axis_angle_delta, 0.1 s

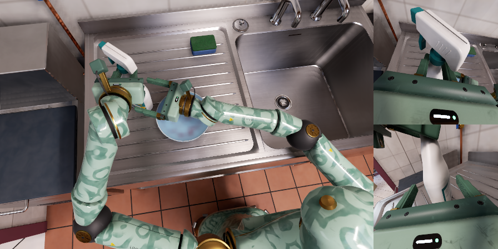R 632 364 988, 43 90 -7, 90 -43 -1, 96. L 660 395 1084, 88 -11 -47, -13 -99 -1, 31. Camera 317 295 1575, 32 -7 -94, -15 -99 2

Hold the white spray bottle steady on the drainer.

right position: -0.1 0.1 0.0; gripper: 5.6
left position: -0.1 0.0 0.2; rotation: 0.10 -0.99 0.01 0.2; gripper: 1.8
